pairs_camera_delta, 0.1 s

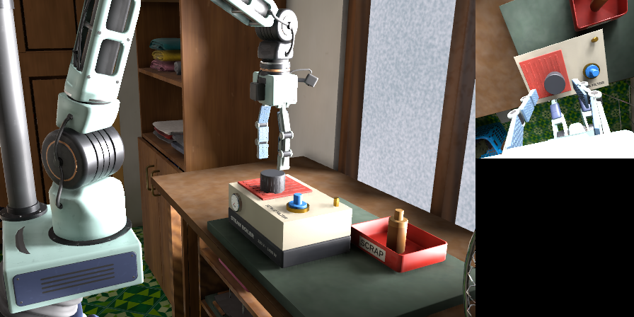R 78 -6 1055, -1 96 28, 41 26 -87, 84. Base. Camera 494, 0 -96 -28

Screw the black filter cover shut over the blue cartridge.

position x=+0 y=+4 z=+1 rotation rx=+0.1 ry=+0.0 rz=+0.0
